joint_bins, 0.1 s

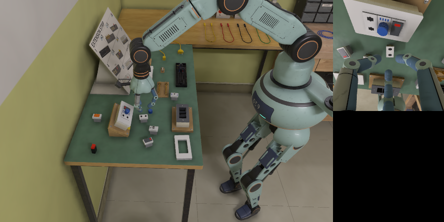R joints 10 46 75 2 53 120, 586 -103 894, 0 0 -100, -65 -76 0, 35, tips 0 -25 147, 22 13 147, -22 13 147. Torso joints 284. Base. Camera 797 735 1628, -26 -70 -66, -94 34 2

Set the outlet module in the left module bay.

128 130 129 128 125 129 63 128 128 128 128 128 128 128 128 128 128 128 128 128
